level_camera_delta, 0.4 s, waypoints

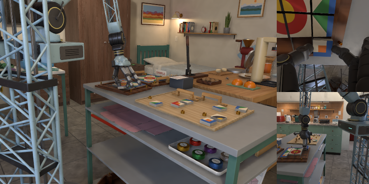R -84 319 1373, 16 98 -13, 74 -20 -64, 45, tips 0 -36 175, 30 107 171, 0 32 178, -30 100 175. Camera 373, 1 26 97, 100 -3 0

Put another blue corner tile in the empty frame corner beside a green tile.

R500505500500500500486t500500500i500501500m500499500r500500500
